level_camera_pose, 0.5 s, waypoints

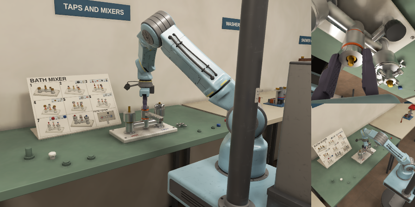R -48 258 1157, -1 100 0, 2 0 100, 34. Base. Camera 397, 0 21 98, 100 -1 0
R488564539499600500502500600034 B500500500

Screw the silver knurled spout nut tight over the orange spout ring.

R492565537499600500594501535001
